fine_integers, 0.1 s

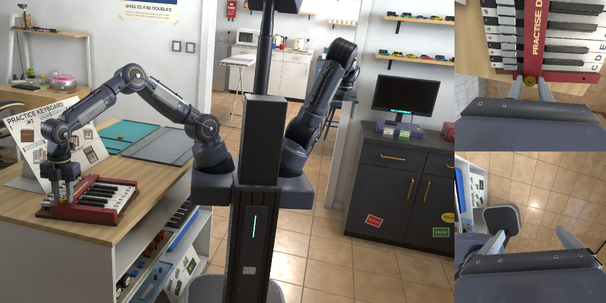R 285 -426 1109, 0 0 -100, 0 -100 0, 110. L -270 634 928, 0 -2 -100, -18 -98 2, 32. Base. Camera -1402 217 1544, 93 -8 -35, -5 -100 8
28454,-42562,110861,-31411,2,6,11000,-27033,63376,92764,31079,-2861,-34,3236,0,0,0

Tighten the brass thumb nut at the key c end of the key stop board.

28485,-42551,110853,-31411,1,18,11000,-26972,63415,92693,31179,-1230,-11,3837,-18,4,-2
